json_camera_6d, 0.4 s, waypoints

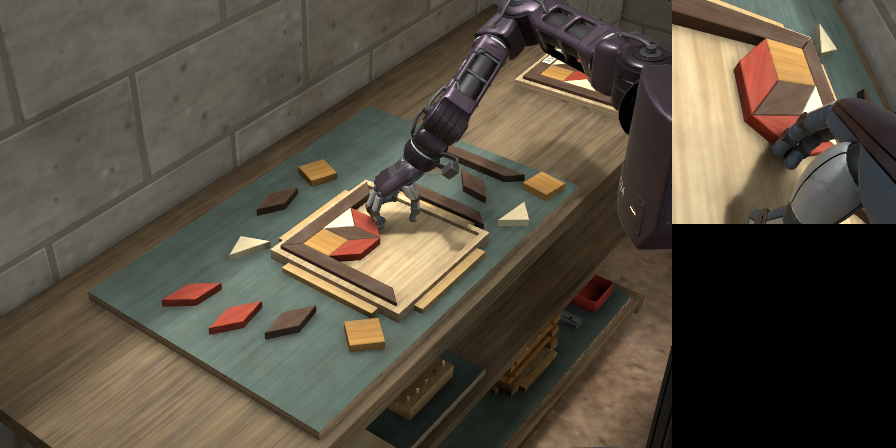R 106 -9 1777, 10 80 60, -99 14 -3, 43, tips 13 10 104, 20 67 105, 5 64 105, -9 34 55, -18 33 49. Base. Camera 1924, -1 -80 -60
{"arm": {"position": [0.106, -0.009, 1.777], "rotation": [0.103, 0.587, -0.803, -0.990, 0.140, -0.025], "gripper": 0.043, "thumb": [0.013, 0.010, 0.104], "index": [0.020, 0.067, 0.105], "middle": [0.005, 0.064, 0.105], "ring": [-0.009, 0.034, 0.055], "little": [-0.018, 0.033, 0.049]}, "base": [0.000, 0.000, 0.000]}

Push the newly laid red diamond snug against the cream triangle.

{"arm": {"position": [0.111, -0.018, 1.771], "rotation": [0.104, 0.586, -0.803, -0.989, 0.143, -0.024], "gripper": 0.048, "thumb": [0.013, 0.010, 0.104], "index": [0.020, 0.068, 0.105], "middle": [0.005, 0.073, 0.106], "ring": [-0.009, 0.034, 0.055], "little": [-0.018, 0.033, 0.049]}, "base": [0.000, 0.000, 0.000]}
